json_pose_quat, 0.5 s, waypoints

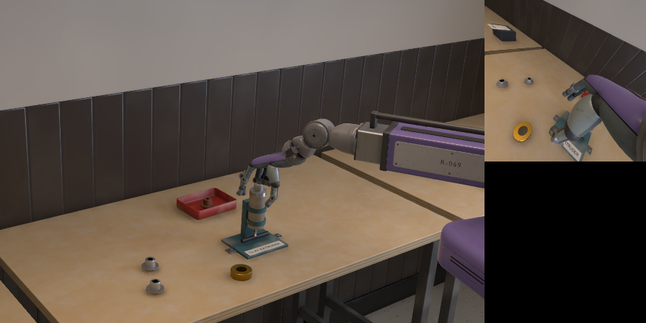R 514 475 190, -9 29 -95, 85 52 8, 66, tips 15 7 122, 23 89 123, 6 88 123, -9 31 78, -18 32 70. Base. Camera -1075 1249 986, 84 -39 -37, -40 -92 5
{"arm": {"position": [0.514, 0.475, 0.190], "rotation": [0.109, -0.477, -0.866, -0.105], "gripper": 0.066, "thumb": [0.015, 0.007, 0.122], "index": [0.023, 0.089, 0.123], "middle": [0.006, 0.088, 0.123], "ring": [-0.009, 0.031, 0.078], "little": [-0.018, 0.032, 0.070]}, "base": [0.000, 0.000, 0.000]}

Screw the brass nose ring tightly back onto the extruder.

{"arm": {"position": [0.461, 0.527, 0.067], "rotation": [0.001, -0.325, -0.946, 0.001], "gripper": 0.068, "thumb": [0.015, 0.006, 0.122], "index": [0.023, 0.088, 0.123], "middle": [0.006, 0.089, 0.123], "little": [-0.018, 0.033, 0.071]}}
